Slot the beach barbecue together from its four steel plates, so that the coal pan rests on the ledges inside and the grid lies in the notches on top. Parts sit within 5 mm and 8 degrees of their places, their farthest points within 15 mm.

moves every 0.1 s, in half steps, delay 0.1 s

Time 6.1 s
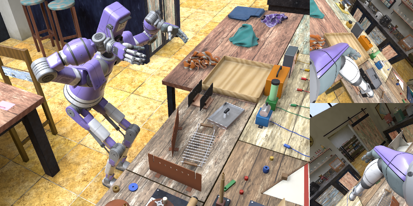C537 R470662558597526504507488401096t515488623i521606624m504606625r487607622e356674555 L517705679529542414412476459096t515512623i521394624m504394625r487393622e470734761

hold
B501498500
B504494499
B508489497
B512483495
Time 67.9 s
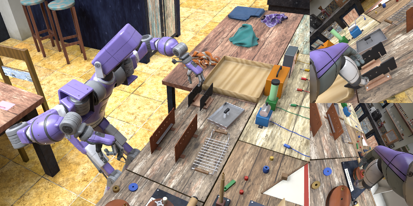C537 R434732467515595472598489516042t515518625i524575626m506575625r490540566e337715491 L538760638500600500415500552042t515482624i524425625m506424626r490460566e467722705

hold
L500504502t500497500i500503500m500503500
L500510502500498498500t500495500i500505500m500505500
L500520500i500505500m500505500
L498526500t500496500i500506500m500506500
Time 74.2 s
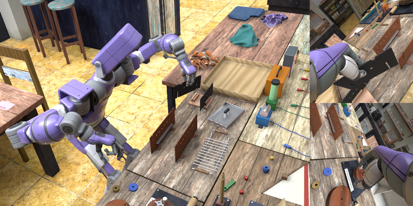C537 R434732467515595472598489516042t515518625i524575626m506575625r490540566e336715491 L524740605501600497444503583000t515462624i524450625m508450625r490464563e486718694

L464498418498532500500e545486452
L464498418498532500500e545484450
L464498416496532499500e543482444
L462498418496530499500e544490438
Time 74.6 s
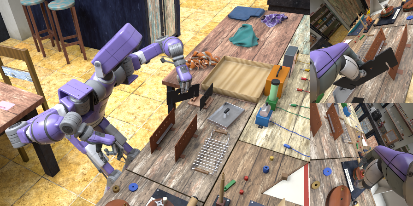C537 R434732467515595472598489516042t515518625i524575626m506575625r490540566e336714491 L516740588501600496465504593000t515462624i524450625m508450625r490464563e496715684

L462498418498532498500e544494436
L465498420498532498500e541492430
L465498420498532498500e538494427
L465496420498530498500e535496423
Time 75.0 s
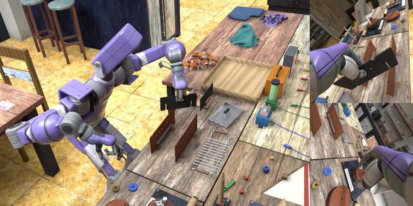C537 R434732467515595472598489516042t515518625i524575626m506575625r490540566e336715491 L508740569501600494489506599000t515462624i524450625m508450625r490464563e507713666

L462498418498532500500e529494422
L462498418498532500500
L462498418498532498500
L464496416496532499500
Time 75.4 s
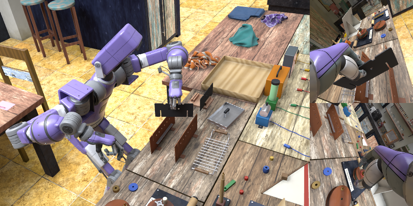C537 R434733467515595472598489516042t515518625i524575626m506575625r490540566e337715491 L501740555499600493509507599000t515462624i524450625m508450625r490464563e512712653

L464498418496530499500
L465498421498530498500e506500411
L466498423498530498500e500498414
L469502431498526498500e497500425
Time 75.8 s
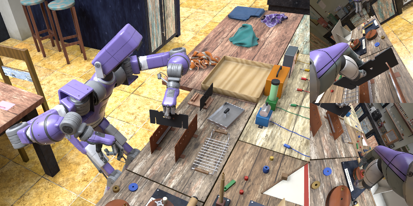C537 R434732467515595472598489516042t515518625i524575626m506575625r490540566e336715491 L493740535499600491534509594000t515462624i524450625m508450625r490464563e514712630

L474508444498520498500
L484512464498514498500
L492514479498508500500
L498510492
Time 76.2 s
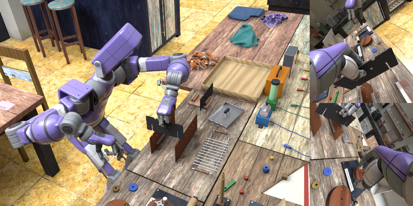C537 R434732467515595472598489516042t515518625i524575626m506575625r490540566e336714491 L488742525498600490546509588000t515462624i524450625m508450625r490464563e514714621

L498506498
hold
hold
hold
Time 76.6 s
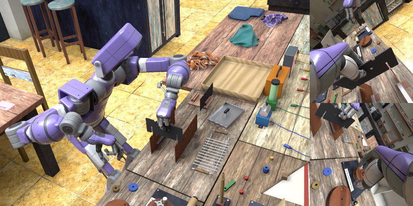C537 R434732467515595472598489516042t515518625i524575626m506575625r490540566e336714491 L488744524498599490547510588000t515462624i524450625m508450625r490464563e514715620

L500500502
hold
L500502500500502498500
L500504500
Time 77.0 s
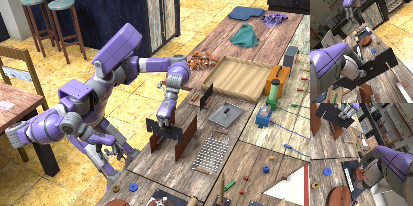C537 R434732467515595472598489516042t515518625i524575626m506575625r490540566e336714491 L488744524498599490547510588000t515462624i524450625m508450625r490464563e514715620

L500512500
L500518502
L500524502
L500526500
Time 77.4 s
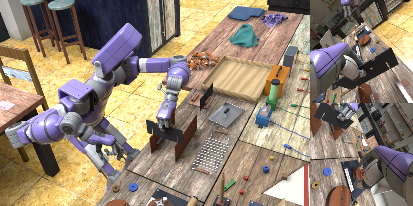C537 R434732467515595472598489516042t515518625i524575626m506575625r490540566e336714491 L488748525498599490547510588000t515462624i524450625m508450625r490464563e514717621

L498532500
L500536500
L500538500
L500540500e501514506
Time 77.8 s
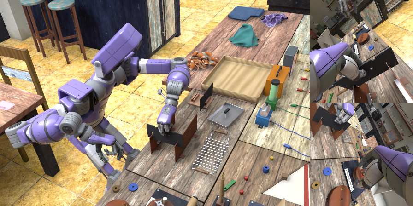C537 R434732467515595472598489516042t515518625i524575626m506575625r490540566e336714491 L488756524498599490547510588000t515462624i524450625m508450625r490464563e514722621

L500540500
L500538502
L500536500
L500534500
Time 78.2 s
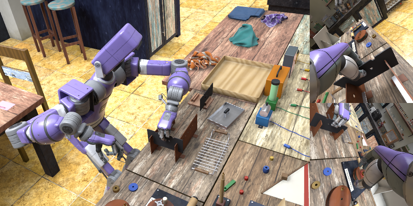C537 R434732467515595472598489516042t515518625i524575626m506575625r490540566e336714491 L488763525498599490547510588000t515462624i524450625m508450625r490464563e514724622

L500526500
L500518500
L500512500
L500508500
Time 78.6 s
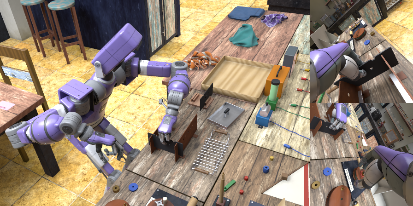C537 R434732467515595472598489516042t515518625i524575626m506575625r490540566e336714491 L488769524498599490547510588000t515462624i524450625m508450626r490464563e514728622

L500504502
L500504502502500500500
hold
hold
hold
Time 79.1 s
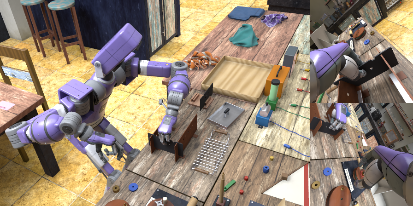C537 R434732467515595472598489516042t515518625i524575626m506575625r490540566e336714491 L488769525499599490547509588000t515462624i524450625m508450625r490464563e514728622

hold
hold
Lt502477490i496512495m497511494r500502502
Lt501489496i498506498m498505497r500501501
L500500500t501500500i501500500m499500500r500499499
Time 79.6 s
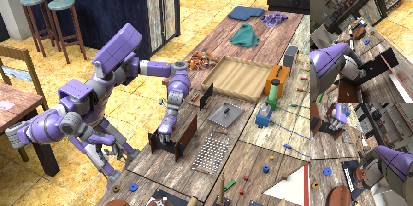C537 R434732467515595472598489516042t515518625i524575626m506575625r490540566e336714491 L488769525499599490547509588000t515462624i523450625m509450625r490465564e514728622

Lt500501500i501499500m500499500
Lt500501500i500497500m501498500
L498496500t500501500
L500486500t500502500i500497500m500497500
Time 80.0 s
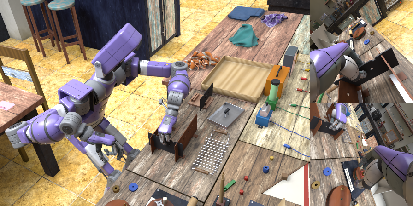C537 R434732467515595472598489516042t515518625i524575626m506575625r490540566e336714491 L488769525499600490547509588002t515465624i524448626m509448626r490464563e514728622

L500468502t500509500i500489500m500488499r500499502
L504450507500496500500t500514500i500484500m500484500r500498502e503468505
L513440522502490498500t500517500i500482500m499482500r500497502e505458522
L524440538502484498500t500511500i500487500m498487500r500498502e505458542
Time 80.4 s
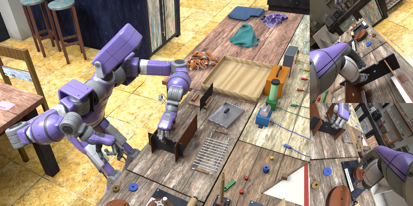C537 R434733467515595472598489516042t515518625i524575626m506575625r490540566e337715491 L489760526499600491545509589032t515478624i524432626m509431625r490462565e514722624

L537454558503476495500t500504500m498493500r500498501
L546474572503468495500t500499500i500497500
L551490579505464495500
L554496583505464495500t500499500
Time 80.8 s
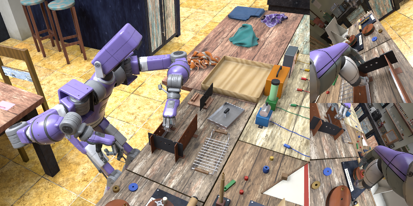C537 R434732467515595472598489516042t515518625i524575626m506575625r490540566e336714491 L498753540504600493526506596042t515482624i524425626m507425625r490460566e515717639

L555500587505464493500
L553500585505464493500e482490581
L552500583505464493500e478488580
L554500583507464494500e476492572
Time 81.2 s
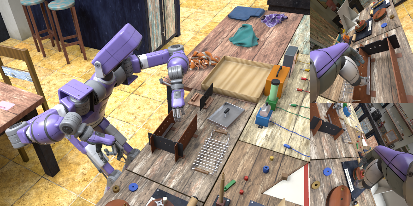C537 R434732467515595472598489516042t515518625i524575626m506575625r490540566e336715491 L509753558510599498500502600042t515482624i524425626m507425625r490460566e511716656

L557500586507462494500e472496573
L554500585505462493500
L554500583505464493500
L554502585507464492500
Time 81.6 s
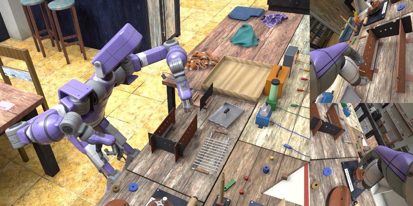C537 R434732467515595472598489516042t515518625i524575626m506575625r490540566e336714491 L521753576515599504474500596042t515482624i524425626m507425625r490460566e505716671

L554502585507464492500
L554500583505462493500
L554500585505462495500
L554500583505464495500
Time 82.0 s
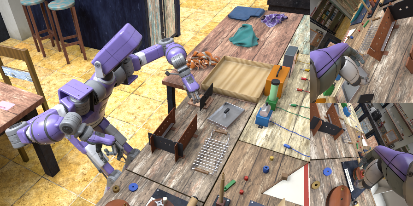C537 R434732467515595472598489516042t515518625i524575626m506575625r490540566e336714491 L532753593517598512449498586042t515482624i524425626m507425625r490460566e498717681

L556500582505464493500
L556500584507462492500
L557500586507462492500
L554502585505464493500
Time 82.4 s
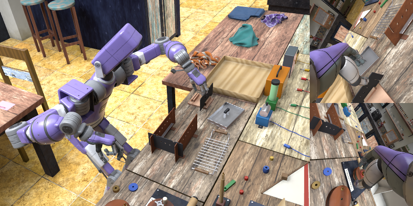C537 R434732467515595472598489516042t515518625i524575626m506575625r490540566e336714491 L544753611517597520428498569042t515482624i524425626m507425625r490460566e493719688

L549508576505466493500
L545516566505470495500
L533528548503478495500
L521534530502488498500
